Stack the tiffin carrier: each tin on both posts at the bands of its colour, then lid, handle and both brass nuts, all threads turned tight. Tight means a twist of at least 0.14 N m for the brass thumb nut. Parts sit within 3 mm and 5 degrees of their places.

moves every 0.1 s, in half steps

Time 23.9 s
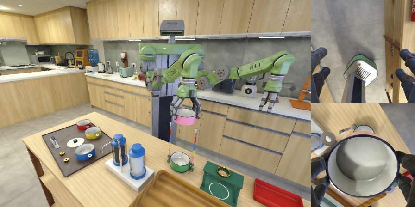C522 R537581412499600500596501528098t518442647i518556647m482556647r482443647e509546479 L660581440499600500430499428115t519566647i518435647m482435647r482565647e619543502

hold
hold
hold
hold
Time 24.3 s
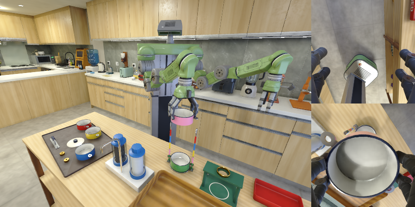C522 R536581411500600500596500528098t518442647i518556647m482556647r482443647e509546479 L658581439500600500430500428115t519566647i518435647m482435647r482565647e619543501

hold
hold
hold
R495500504 L493496503
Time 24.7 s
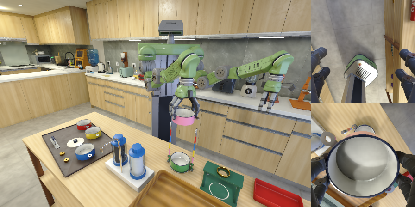C522 R536581411500600500596500528098t518442647i518556647m482556647r482443647e509546479 L659581440500600500430500428115t519566647i518435647m482435647r482565647e619543501

R501514508
R507526510500498500500
R506522509
hold
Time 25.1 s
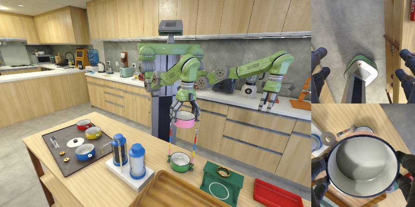C522 R538586413500600500596500529098t518442647i518556647m482556647r482443647e510550480 L659581439500600500430500428115t519566647i518435647m482435647r482565647e619543501

hold
hold
R496518502
R496538502
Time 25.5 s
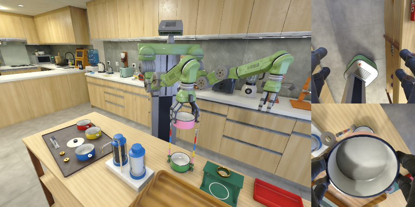C522 R538588412500600500596500529098t518442647i518556647m482556647r482443647e510552480 L659581440500600500430500428115t519566647i518435647m482435647r482565647e619543501

R498546503e497536500
R498538503e498522503
R498532503e498516503
R496524502
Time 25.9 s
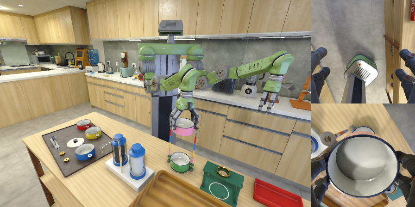C522 R538597412500600500596500529098t518442647i518556647m482556647r482443647e509558481 L659581439500600500430500428115t519566647i518435647m482435647r482565647e619543501

R496510502
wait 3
R498498503
hold
R500498503
hold
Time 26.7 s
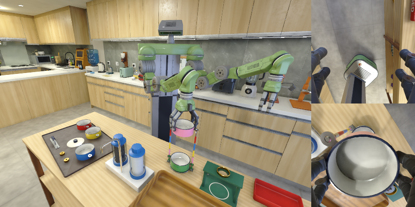C522 R538598412500600500596500528098t518442647i518556647m482556647r482443647e510559481 L659581439500600500430500428115t519566647i518435647m482435647r482565647e619543501

R498496503
hold
R498502503
R498528503
R498558503e498540503
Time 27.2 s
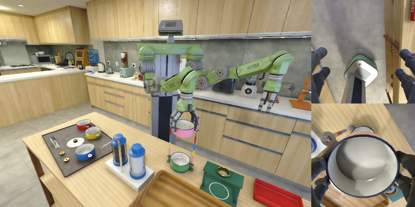C522 R538600412500600500596500528098t518442647i518556647m482556647r482443647e510561481 L659581440500600500430500428115t519566647i518435647m482435647r482565647e619543501

R496586502
R496600502
R496608502e495568507 Le501498496
R498608503t501512500i499479500m499479500r499525500
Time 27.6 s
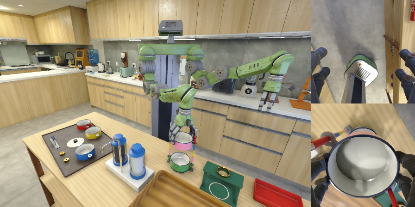C522 R538621412500600500596500529098t518442647i518556647m482556647r482443647e509574482 L659581439500600500430500428115t519566647i518435647m482435647r482565647e619543501

R498600503
R498588503
R498566503
R498542503
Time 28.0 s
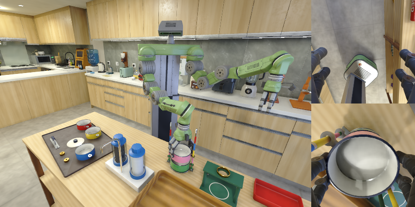C522 R538640412500600500596500529097t519443647i518556647m482556647r482443647e508585484 L659581440500600500430500428115t519566647i518435647m482435647r482565647e619543501

R498518503
hold
hold
hold
hold
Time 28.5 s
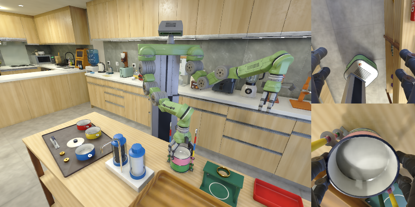C522 R538643412500600500596500529097t519443647i518556647m482556647r482443647e508586484 L659581440500600500430500428115t519566647i518435647m482435647r482565647e619543501

R499500502t500506501i500489501m500489501r500513501
Rt500499500i500500501m500500501r500500501
R496500502i500501500m500501500r500499500
R496496502t500499500i500501500m500501500r500499500
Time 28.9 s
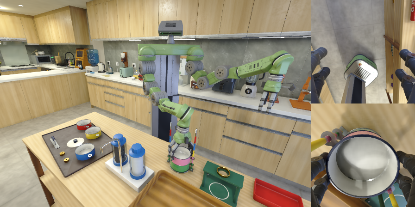C522 R538643412500600500596500529101t519441647i518558647m482558647r482441647e508586484 L659581440500600500430500428115t519566647i518435647m482435647r482565647e619543501

R498482503t500498500i500502500m500502500r500498500
R498462503t500497500i500502500m500502500r500498500
R498434503t500494500i500507500m500507500r500493500
R498410503r500495500
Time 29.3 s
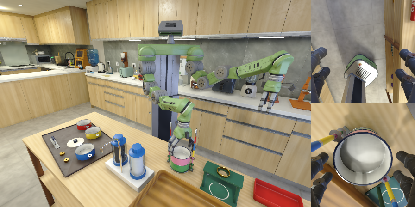C522 R538633412500600500596500529111t519436647i518563647m482563647r482436647e508583484 L659581439500600500430500428115t519566647i518435647m482435647r482565647e619543501

R497386500
R496370502
R496362502t499500500
R498362503
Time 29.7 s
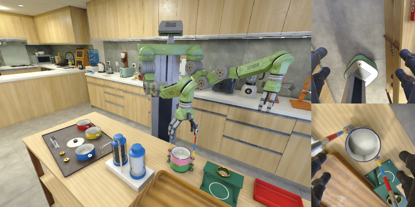C522 R538606412500600499596500528115t519434647i518565647m482565647r482434647e509568482 L659581440500600500430500428115t519566647i518435647m482435647r482565647e619543501

R499372502
R494388501
R473416493
R446444486
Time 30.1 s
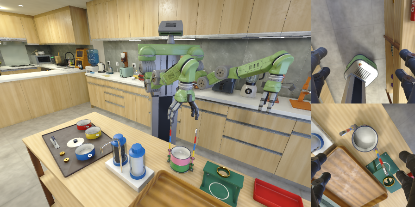C522 R535585411500600500596500529115t518434647i518565647m482565647r482434647e509549480 L659581440500600500430500428115t519566647i518435647m482435647r482565647e619543501

R413464475500502500500
R384472467500504500500e447484475 Le501498496
R368478465500504500500e440488474
R366484468500504500500e438488473
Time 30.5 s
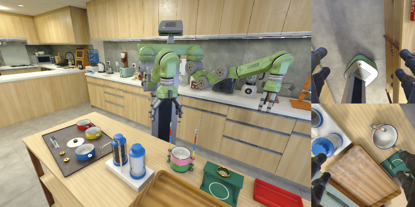C522 R511579404500600500596500526115t518434647i518565647m482565647r482434647e498544476 L659581439500600500430500428115t519566647i518435647m482435647r482565647e619543501

R365486476500504500500
R365490480500504500500
R365492483499504502500
R364496487499504502500
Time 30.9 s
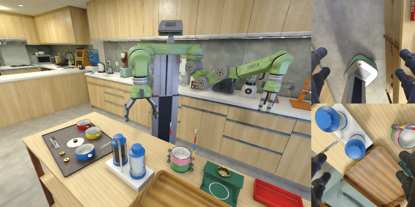C522 R482577399500600500597499523115t518434647i518565647m482565647r482434647e484541472 L659581440500600500430500428115t519566647i518435647m482435647r482565647e619543502

R363500493499506502500
R361504499499506502500
R365510507500506500500
R366514516
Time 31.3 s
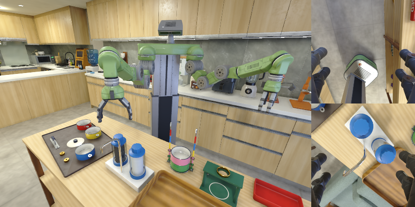C522 R453579399501600501598499519115t518434647i518565647m482565647r482434647e470540471 L659581439500600500430500428115t519566647i518435647m482435647r482565647e619543502

R368520524499504502500
R369526532499506502500
R374532543499506502500
R381536553499506502500
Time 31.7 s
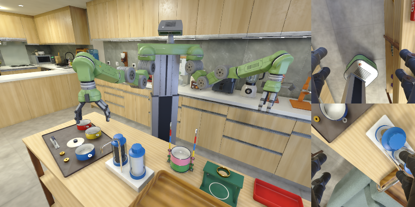C522 R425585406501600500599499516115t518434647i518565647m482565647r482434647e456544473 L659581439500600500430500428115t519566647i518435647m482435647r482565647e619543502

R389544563499506502500
R396550574500506500500
R407554583500504500500
R416558590500504500500
